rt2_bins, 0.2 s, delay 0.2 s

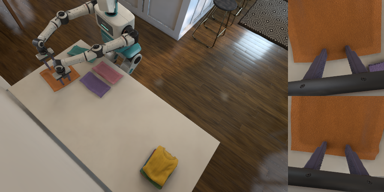R 639 -153 819, 0 12 -99, 100 2 0, 53. L 639 53 818, 0 -12 -99, -100 -1 0, 53. Base. Camera 809 1025 2128, -38 -29 -88, -72 69 9

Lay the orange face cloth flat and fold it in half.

0 128 128 128 128 128 128 150 128 128 127 128 128 128 150 128 128 128
